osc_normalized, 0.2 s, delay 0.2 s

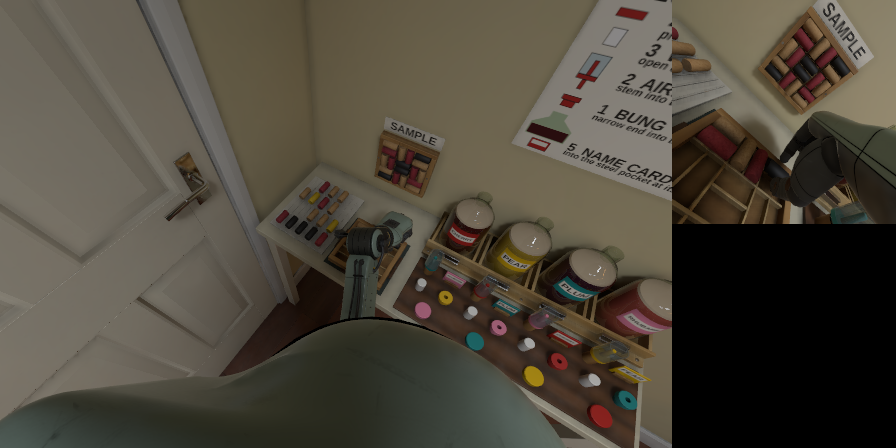R 601 33 40, 17 -21 -96, 95 -21 21, 14, tips 19 33 149, 20 80 150, 9 52 82, -13 50 73. Base. Head 21 55. Camera 97 26 802, 54 21 -82, 36 -93 0

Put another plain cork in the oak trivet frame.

[0.013, 0.019, 0.066, 0.000, 0.000, 0.041, 0.82, -0.006, -0.017, 0.006, -0.004, 0.010, 0.006, 0.000, 0.000, 0.000, 0.000, 0.000, 0.000, 0.000, 0.000, 0.000, 0.000, 0.000]
